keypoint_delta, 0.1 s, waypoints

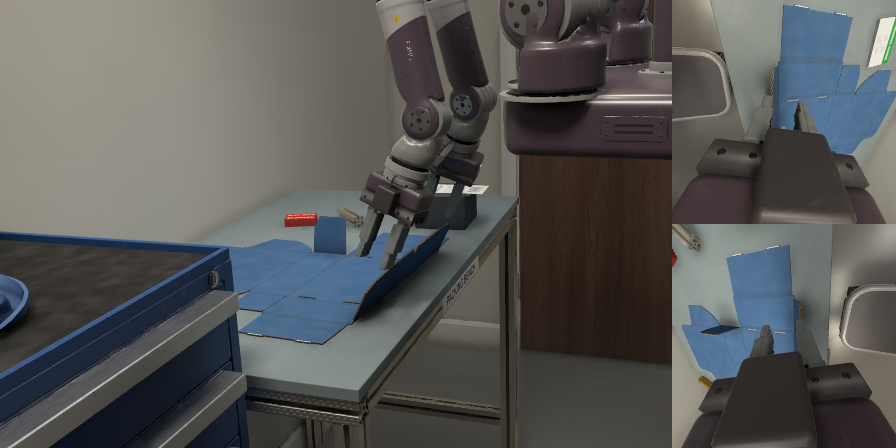R 169 384 1511, -25 91 35, 89 36 -30, 35. L 38 386 1232, -37 93 5, -77 -34 55, 35. Base. Camera 1266, -2 26 97, 100 6 0

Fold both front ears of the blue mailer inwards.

R515503487507493518501498508 L517506495479489467485494481 B501501499
